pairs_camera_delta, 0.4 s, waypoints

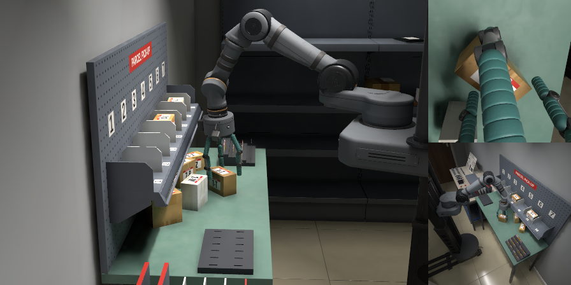R 32 97 1906, 10 94 34, 81 -27 52, 97. Camera 706, -1 -96 -29

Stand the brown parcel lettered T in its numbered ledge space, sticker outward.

position x=+0 y=+0 z=+0 rotation rx=+0.0 ry=-0.5 rz=-0.1 grip=-24
